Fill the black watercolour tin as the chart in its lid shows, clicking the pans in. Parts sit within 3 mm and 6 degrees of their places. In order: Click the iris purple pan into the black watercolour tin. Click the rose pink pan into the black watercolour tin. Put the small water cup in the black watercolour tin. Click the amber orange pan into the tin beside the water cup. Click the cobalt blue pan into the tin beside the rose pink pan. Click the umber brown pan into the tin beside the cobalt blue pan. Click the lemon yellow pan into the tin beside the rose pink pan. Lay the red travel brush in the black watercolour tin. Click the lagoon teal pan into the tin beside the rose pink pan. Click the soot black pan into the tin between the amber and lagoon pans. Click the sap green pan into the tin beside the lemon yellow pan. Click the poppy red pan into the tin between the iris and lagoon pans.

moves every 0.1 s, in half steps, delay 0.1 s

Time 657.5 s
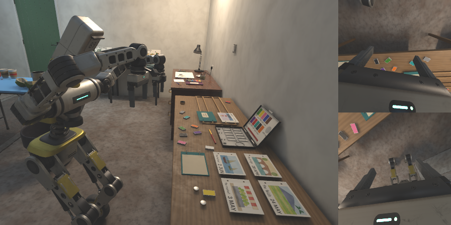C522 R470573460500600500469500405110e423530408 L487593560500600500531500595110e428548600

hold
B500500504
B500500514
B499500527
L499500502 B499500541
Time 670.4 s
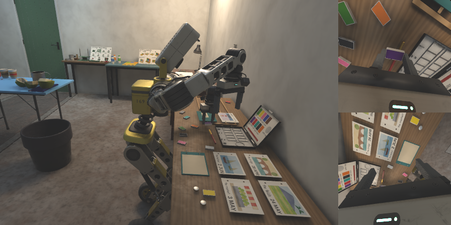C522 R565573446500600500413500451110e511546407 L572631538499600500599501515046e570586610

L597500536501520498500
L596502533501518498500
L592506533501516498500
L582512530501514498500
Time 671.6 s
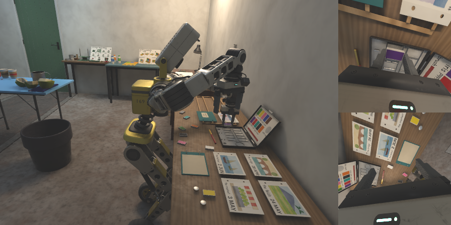C522 R565573446500600500413500451110e511546407 L602638549500600500600500498046e569586613

hold
L500500500
L500508500
L501520503
L500524504
L498518503
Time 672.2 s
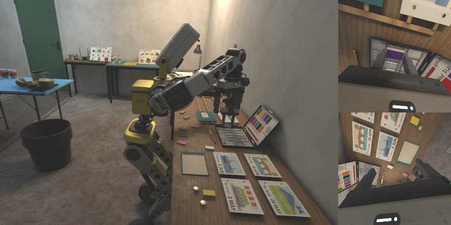C522 R565573446500600500413500451110e511546407 L602640549499600500600501498046e568588613

L500512500
L500512500
L500516500
L500518500
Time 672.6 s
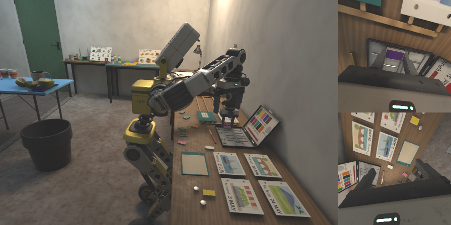C522 R565573446500600500413500451110e511546407 L602643549500600500600500498046e568589613

L499522502
L499528502
L499532502
L499534502
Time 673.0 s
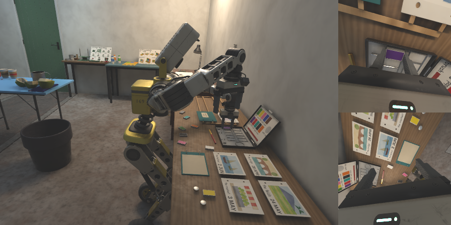C522 R564572446500600500413500451110e511546407 L602644549500600500600500498046e568590613

R504502500 L499528502
L498518503
L498510503
L499502502
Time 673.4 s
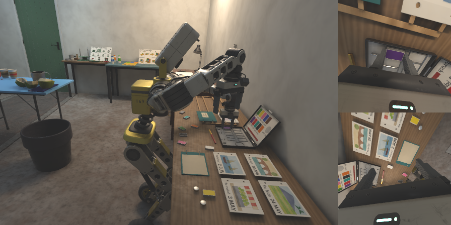C522 R564573446500600500413500451110e511547407 L602644549500600500600500498046e568590613

L499498502
hold
hold
L499486502
L499474502
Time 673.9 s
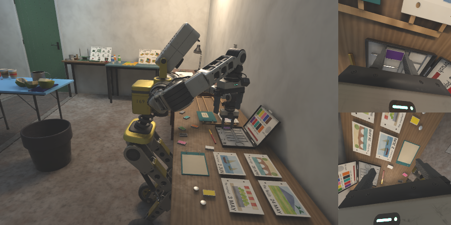C522 R565573446500600500413500451110e511546407 L602644549499600500600501498046e568589613

L502468501
L501472498
L501482498
L501492498
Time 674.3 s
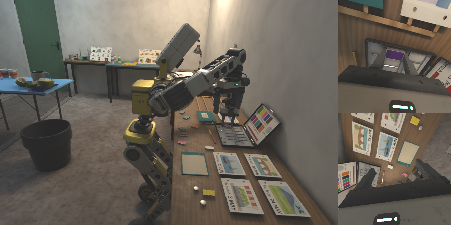C522 R565573446500600500413500451110e511546407 L602639550499600501600501498046e569587613

L501494498
L501494498497500498500
L501496498495500497500
hold
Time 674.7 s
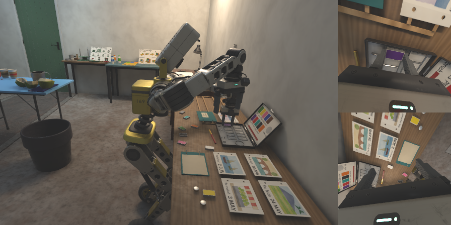C522 R565573446500600500413500451110e511546407 L602639550499600501600501497046e569587613

hold
hold
L500504500
L500510500
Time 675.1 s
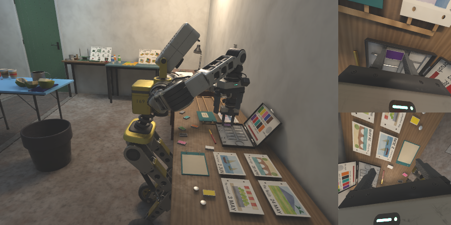C522 R565573446500600500413500451110e511546407 L602639550500600500600500497046e568588613

L500514500
L500514500
L498514499
L498512499
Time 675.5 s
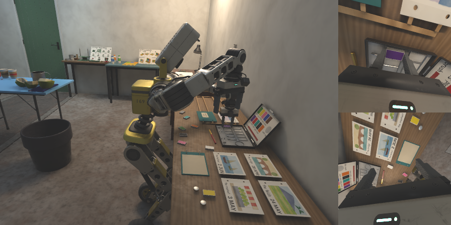C522 R565573446500600500413500451110e511546407 L602642550501600498600499497046e568589614

L500510500
hold
hold
hold
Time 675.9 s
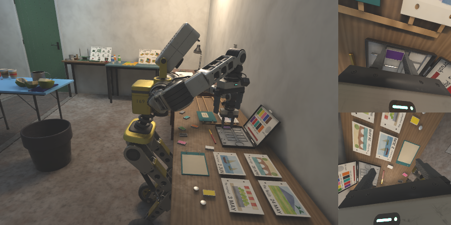C522 R565573446500600500413500451110e511546407 L602644550500600498600500497046e567590614

L500508500
L500514500
L500518500
L500526500e502506492
L500528500e501506494
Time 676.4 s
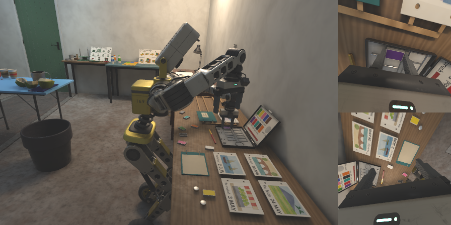C522 R564572446500600500413500451110e511546407 L602644550500600498600500497046e567590614

Le501506494
L499520502
L499510502
L500502500
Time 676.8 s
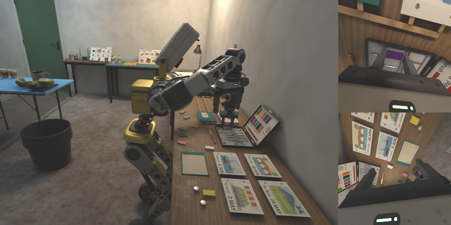C522 R564573446500600500413500451110e511546407 L602644550500600498600500497046e568589614

L500496500
L500494500
hold
hold
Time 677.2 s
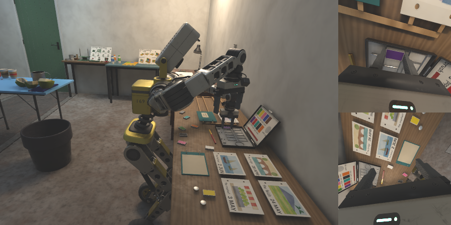C522 R565573446500600500413500451110e511546407 L602644550500600499600500497046e568589614

hold
L500494500
hold
L500494500
hold
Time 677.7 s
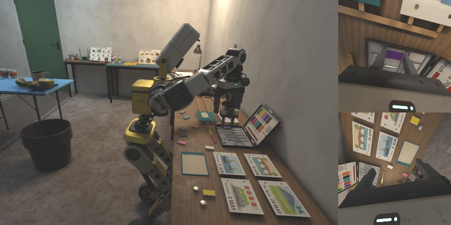C522 R565573446500600500413500451110e511546407 L602643550500600500600500497046e568589614

hold
hold
L500500500500500500510
L500500500500500500507
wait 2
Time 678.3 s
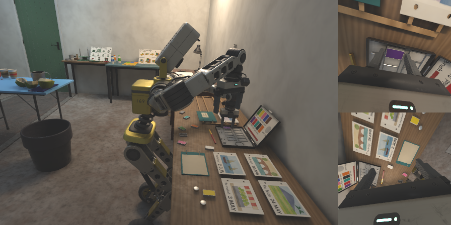C522 R565573446500600500413500451110e511546407 L602643550500600500600500497053e568589613

L497490501
L496468500
L482452487500502500512
L454450467500506500500
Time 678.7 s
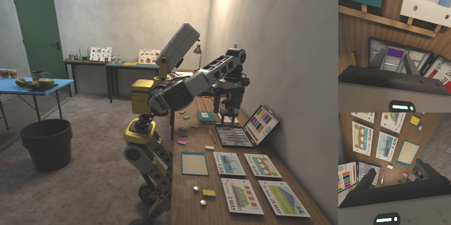C522 R565573446500600500413500451110e511546407 L602640550500600500600500497053e568588614

L431464452500510500500
L418482445502512501500e512492475
L413496442502512501500
L412500441500514500500
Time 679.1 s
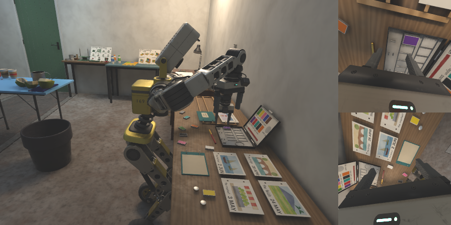C522 R565573446500600500413500451110e511546407 L588632540500600500600500491065e570585610

L413500442500514500500
L413500442499514502500
L412502441499514502500
L413502442500514500500
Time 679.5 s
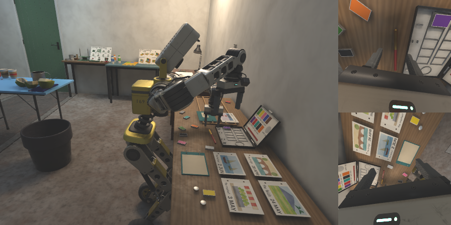C522 R565573446500600500413500451110e511547407 L569632528500600500598500480065e573586599

L414500440500514500500
L413500442499514502500
L413500442499514502500
L413500442499514502500
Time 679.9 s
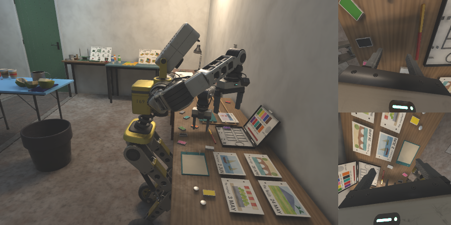C522 R565573446500600500413500451110e511547407 L550632515500600500595500470065e574588582

L415504443500512500500
L420510446500510500500
L436516455499508502500
L457524471
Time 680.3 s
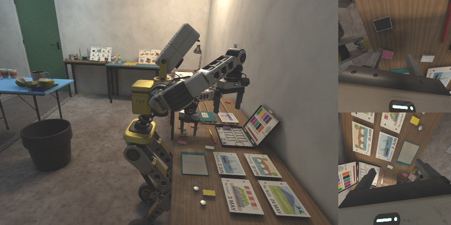C522 R565573446500600500413500451110e511547407 L529633501500600500592500460065e569589558

L477526485
L492520493
L499512497
L500508500
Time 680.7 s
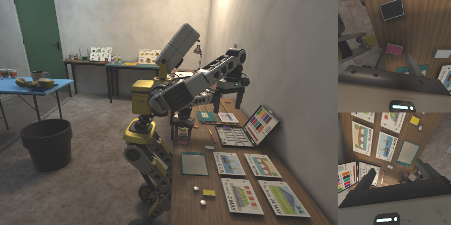C522 R565573446500600500413500451110e511547407 L525638498500600500592500460065e568591556

hold
hold
hold
L499512502
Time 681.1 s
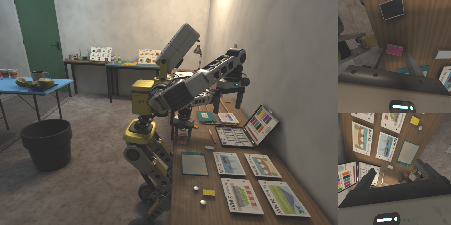C522 R565573446500600500413500451110e511547407 L525639498500600500592500460065e568591556

L498524503500502500500
L499526502
L499522502
L500514500
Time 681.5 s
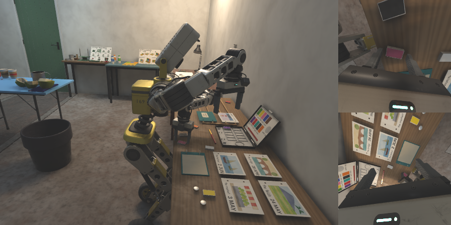C522 R565573446500600500413500451110e511547407 L525644498500600500591500459065e567594556

L500508500
hold
hold
L500500500500500500465
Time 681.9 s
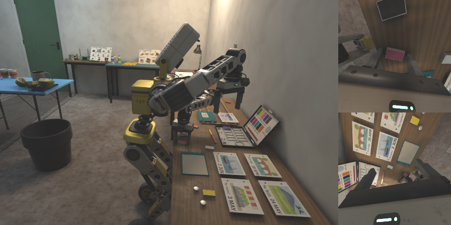C522 R565573446500600500413500451110e511547407 L525645498500600500591500459065e567594557

hold
hold
hold
L500496500500500500490
L502478501500500500490
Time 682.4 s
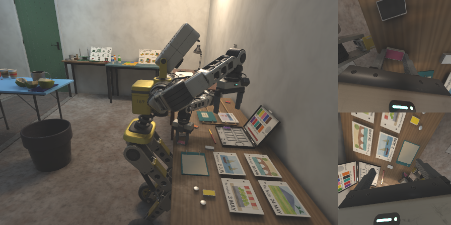C522 R565573446500600500413500451110e511547407 L525645498500600500591500459046e567594557

L505456503500498500490
L526438510501496498500
L552434518500494500500e523442533
L575454526500490500500e527438554
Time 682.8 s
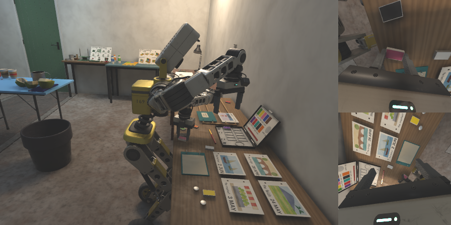C522 R565573446500600500413500451110e511547407 L527636499500600500592500460046e569590558

L590478532500490500500e524464571
L595492535500488500500
L598498534500488500500
L598500534500488500500
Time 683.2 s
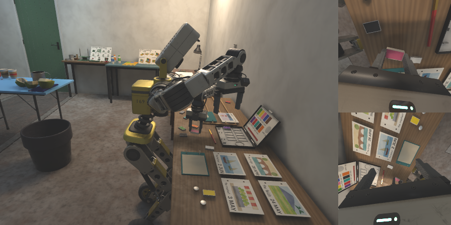C522 R565573446500600500413500451110e511547407 L548630507500600500595500469046e575582576

L599500535501488498500
L597500536501488498500
L597500536500486500500
L598500534500486500500
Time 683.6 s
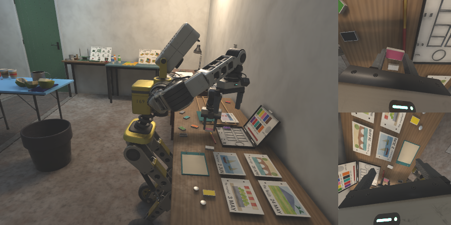C522 R565573446500600500413500451110e511547407 L570630515500600500597500478046e575581588

L598500534501488498500
L598500534501488498500
L599500537501488498500
L599500537498488499500e501492507
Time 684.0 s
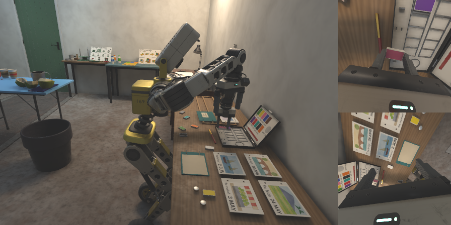C522 R565573446500600500413500451110e511547407 L589630521499600500599501486046e575581592

L596502533498490499500e501492498
L590512532501490498500e501498489
L580524529501492498500e503506483
L555534520e502512485
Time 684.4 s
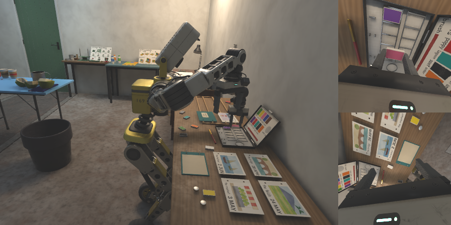C522 R565573446500600500413500451110e511546407 L610631529499600500600501494046e575580592

L529536509501498498500e500510491
L512528502e498512495
L503516499e498510499
L498510499
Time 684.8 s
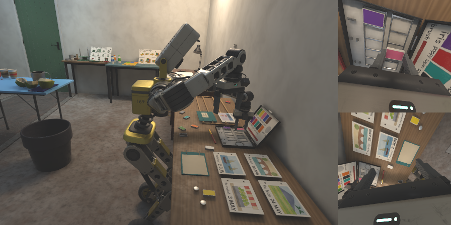C522 R565572446500600500413500451110e511546407 L618638532500600500600500497046e575583590

hold
L500502500
hold
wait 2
L500510500
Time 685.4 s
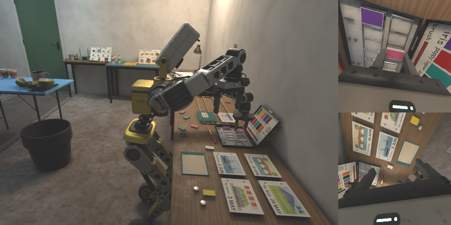C522 R565573446500600500413500451110e511546407 L618639532500600500600500497046e575583590

L500520500500502500500
L500522500
L500516500
L500516500
